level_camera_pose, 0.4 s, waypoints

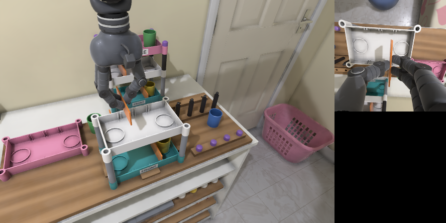R -97 322 414, 0 100 1, -90 1 -44, 0, tips 0 -10 176, 15 10 178, -15 10 177. Base. Camera 577, 4 66 75, 100 -6 0
R476580354500600501410501456000t500500500i500500500m500500500 B500500500

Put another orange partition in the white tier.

R477585347500600500410501456000t500525486i500479489m500480490
